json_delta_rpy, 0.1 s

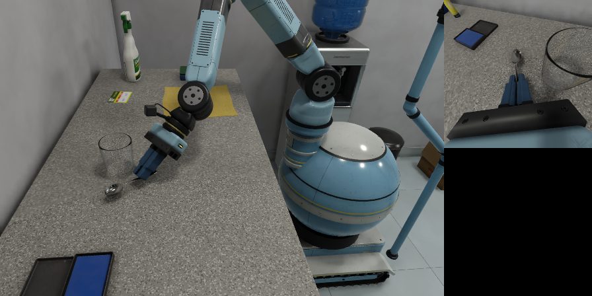R 766 460 38, 62 49 -61, 63 -78 0, 6. Camera 645 1060 526, -10 -81 -57, -99 10 4

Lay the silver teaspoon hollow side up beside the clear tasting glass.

{"arm": {"position": {"x": 4.2, "y": 5.4, "z": 16.5}, "rotation": {"roll": 0.3, "pitch": -0.4, "yaw": 2.1}, "grip": 0.04}}
